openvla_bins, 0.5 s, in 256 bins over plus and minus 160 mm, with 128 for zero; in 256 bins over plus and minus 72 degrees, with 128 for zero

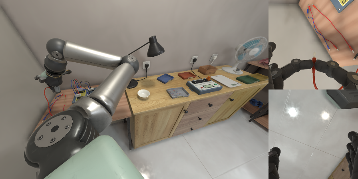R 482 553 197, 0 79 62, -71 -44 56, 126, tips 0 -75 145, 23 74 147, 0 74 147, -23 74 147. L -495 -12 531, -66 45 60, 61 79 8, 1, tips 0 11 129, 23 -78 145, 0 -7 131, -23 -79 145. Base. Head 45 38. Camera 552, 0 -79 -62

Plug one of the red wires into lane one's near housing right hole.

128 128 128 128 128 128 255 128 128 128 128 128 128 128 128 128 128 128 128 205 147 180 85 167 174 0 128 128 128 128 128 128 128 128 128 128 128 128 128 128 128 128 128
